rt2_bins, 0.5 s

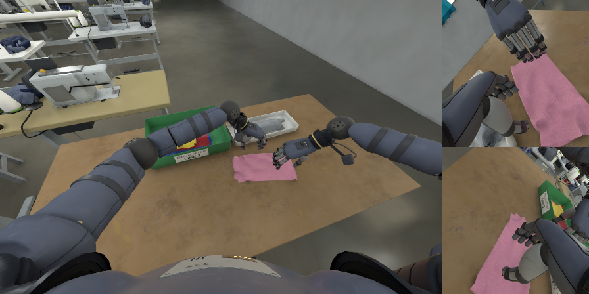R 434 -270 97, 0 3 -100, -7 100 3, 58, tips 15 11 125, 21 83 126, 4 83 126, -13 84 122, -28 86 110. L 529 -140 99, 0 -1 -100, -7 100 -1, 58, tips 15 -10 125, 21 -83 125, 4 -83 126, -13 -83 122, -28 -86 109. Base. Head 0 52. Camera 126 -1 619, 61 0 -79, 0 -100 0

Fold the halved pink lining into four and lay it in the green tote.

0 126 133 118 128 128 128 100 128 128 128 128 128 128 128 128 128 128 128 128 128 128 128 127 121 116 128 128 128 100 128 128 128 128 128 128 128 128 128 128 128 128 128 128 128 128 128 128 128 128
